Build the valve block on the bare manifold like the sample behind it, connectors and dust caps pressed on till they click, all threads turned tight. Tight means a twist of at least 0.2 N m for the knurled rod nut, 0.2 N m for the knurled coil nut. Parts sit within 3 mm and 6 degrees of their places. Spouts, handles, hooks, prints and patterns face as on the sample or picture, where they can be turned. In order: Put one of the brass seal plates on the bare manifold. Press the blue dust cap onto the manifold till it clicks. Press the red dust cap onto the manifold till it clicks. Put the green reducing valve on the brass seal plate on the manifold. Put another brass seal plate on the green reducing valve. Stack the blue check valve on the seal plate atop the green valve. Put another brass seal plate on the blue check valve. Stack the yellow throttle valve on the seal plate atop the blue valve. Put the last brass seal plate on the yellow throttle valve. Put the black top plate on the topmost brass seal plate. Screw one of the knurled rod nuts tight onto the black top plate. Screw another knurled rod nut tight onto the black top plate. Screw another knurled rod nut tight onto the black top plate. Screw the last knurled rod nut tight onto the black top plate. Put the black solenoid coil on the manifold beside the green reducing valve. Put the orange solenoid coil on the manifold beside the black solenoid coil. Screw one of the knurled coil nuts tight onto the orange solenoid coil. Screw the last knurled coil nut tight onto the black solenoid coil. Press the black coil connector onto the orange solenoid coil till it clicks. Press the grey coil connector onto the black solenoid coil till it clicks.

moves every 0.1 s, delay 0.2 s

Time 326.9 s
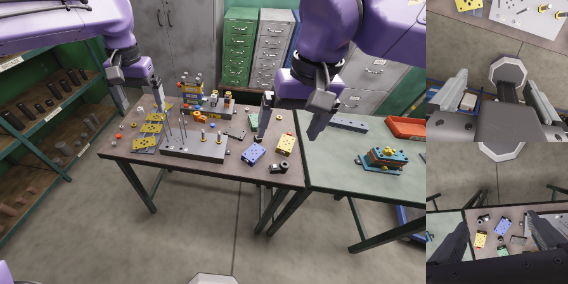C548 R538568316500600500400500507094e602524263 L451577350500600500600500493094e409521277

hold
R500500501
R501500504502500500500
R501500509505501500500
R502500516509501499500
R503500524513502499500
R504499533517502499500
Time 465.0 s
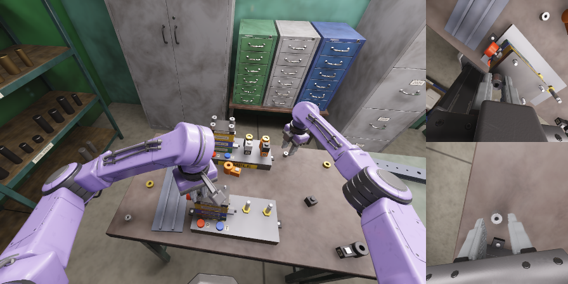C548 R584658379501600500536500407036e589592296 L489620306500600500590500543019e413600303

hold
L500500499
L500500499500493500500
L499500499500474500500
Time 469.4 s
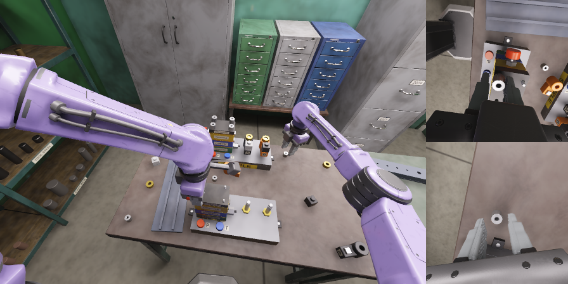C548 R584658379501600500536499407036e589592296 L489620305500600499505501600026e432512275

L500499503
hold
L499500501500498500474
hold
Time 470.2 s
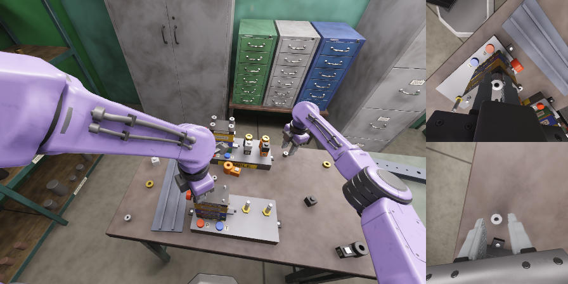C548 R584658379501600500536500407036e589592296 L489620306500600500448500585019e451506259

L499500500500523500500
L499500500500545500500
L499500500500562500500
L499500500500568500500e467506525
L499500500500570500500
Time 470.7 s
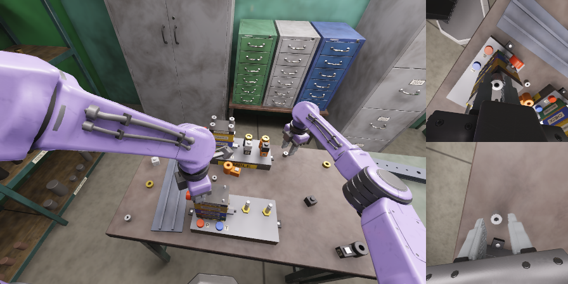C548 R584658379501600500536500407036e589592296 L489620306500600500473500596019e449506261

L499500500500570499500
L499500500500570499500e464515530
L499500500499570499500
L499500500500571500500e465521531
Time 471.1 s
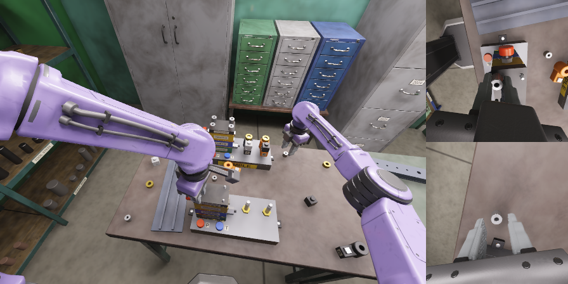C548 R584658379501600500536500407036e589592296 L489620306500600500549500587019e439508269

L499500500500571500500
L499500500500571500500
L499500500499570500500e470528527
L499500500499570500500
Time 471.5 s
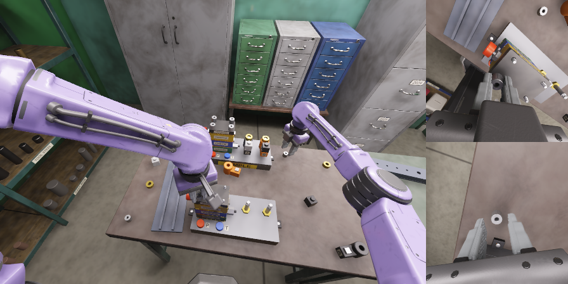C548 R584659379501600500536500407036e589592296 L489620305500600500597500526019e427515278

L500500500499570500500e474531525
L500500500500571500500
L500500500500571499500e479531521
L500500500500571499500
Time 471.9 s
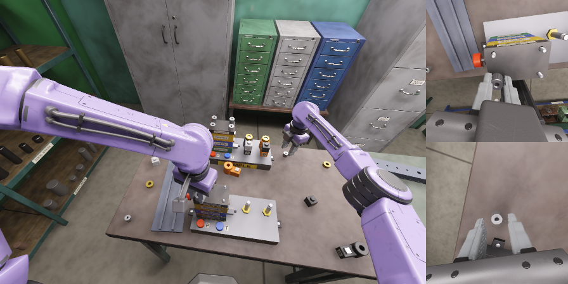C548 R584658379501600500536500407036e589592296 L489620305500600500586500449019e419523286

L500500500500570499500e483531517
L500500500500570500500
L500500500500570500500e487531515
L500500500500571500500
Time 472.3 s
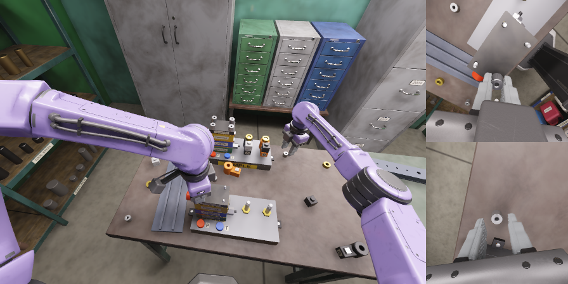C548 R584659379501600500536500407036e589592296 L489620305500600500524500403019e413533293

L500500500500571500500e489530512
L500500500500571500500
L500500500500571500500e492529510
L500500500500571500500
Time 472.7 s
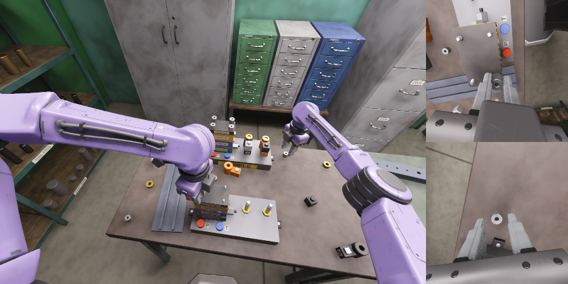C548 R584659379501600500536499407036e589592296 L489620306500600500448500415019e409542297

L500500500500571500500
L500500500500570500500e495528508
L500500500500570500500
L500500499500571500500
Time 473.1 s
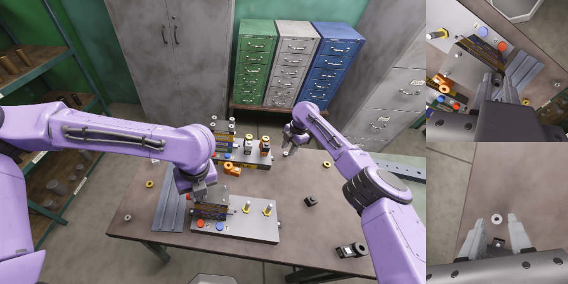C548 R584658379501600500536500407036e589592296 L489620306500600500403500478019e406551300

L499500499500571500500e497526505
L499500500500571500500
L499500500500571500500e499526504
L499500500500571500500
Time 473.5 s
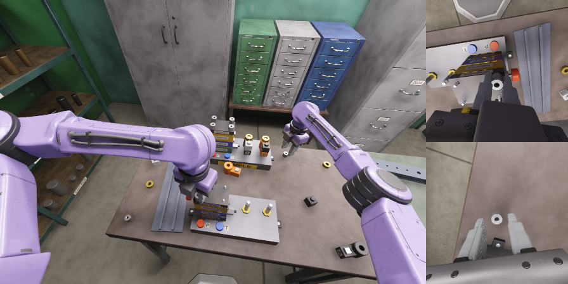C548 R584659379501600500536499407036e589592296 L489620306500600500416500554019e405559302

L499500500500571500500e502528504
L499500500500571500500
L499500500500571500500
L499500500500571500500e504527502
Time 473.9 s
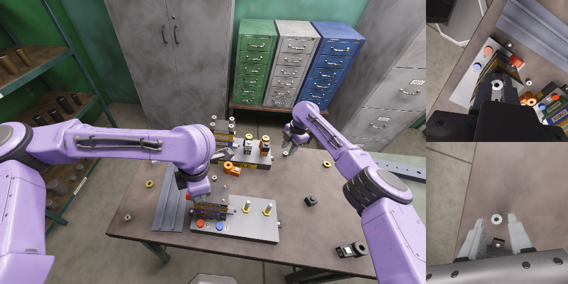C548 R584658379501600500536500407036e589592296 L489620306500600500479500598019e405567303

L499500500500570500500e507540502
L499500499500566500500e515568499
L499500500500560500500
L500500500500549499500
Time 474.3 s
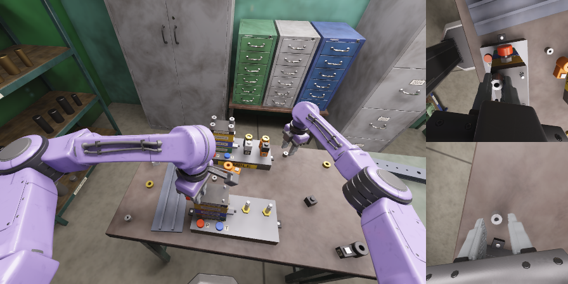C548 R584658379501600500536500407036e589592296 L489620305500600500555500583019e406577304

L500501500500531498500
hold
hold
L500501500
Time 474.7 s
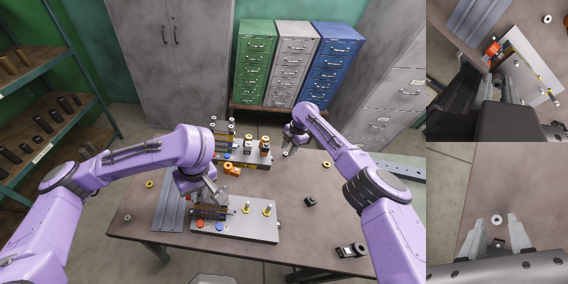C548 R584659379501600500536500407036e589592296 L489620306500600500589500546019e412599303

hold
L500501500500500500510
L500501500500500500507
L500501500500497500500
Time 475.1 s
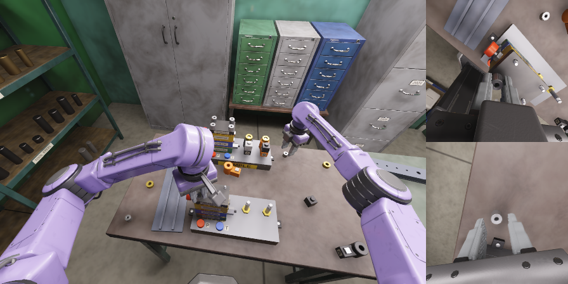C548 R584659379501600500536500407036e589592296 L489620306500600500590500544021e413601303

L500500499500480500500
L500500499500458500500e495488503
L499499499500441500500
L500499500500433500500
